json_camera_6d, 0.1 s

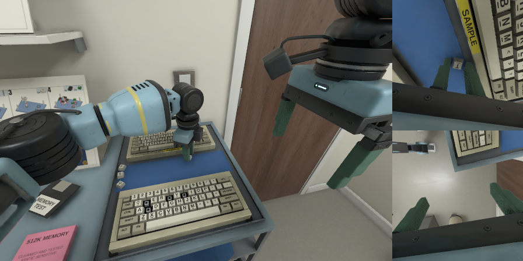R 175 32 253, 0 82 57, -22 -55 80, 110. L -26 82 539, 0 82 57, 34 -53 77, 25. Camera 402, 0 -82 -57
{"right": {"position": [0.175, 0.032, 0.253], "rotation": [-0.975, 0.126, -0.185, -0.224, -0.551, 0.804], "gripper": 0.110}, "left": {"position": [-0.026, 0.082, 0.539], "rotation": [-0.939, -0.200, 0.281, 0.345, -0.534, 0.772], "gripper": 0.025}}

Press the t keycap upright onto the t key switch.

{"right": {"position": [0.175, 0.032, 0.253], "rotation": [-0.975, 0.126, -0.185, -0.224, -0.551, 0.804], "gripper": 0.110}, "left": {"position": [-0.026, 0.086, 0.541], "rotation": [-0.939, -0.200, 0.281, 0.345, -0.534, 0.772], "gripper": 0.025}}
